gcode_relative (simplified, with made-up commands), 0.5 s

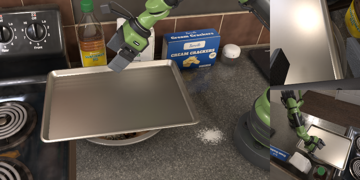R 387 -244 168, 65 -1 -76, -5 -100 -3, 94. Camera 431 387 621, -12 -72 -68, -99 16 0

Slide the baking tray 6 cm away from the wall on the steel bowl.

G91 G1 X3.2 Y-1.0 Z-6.3 A0.2 B-0.2 C1.1 S94.0
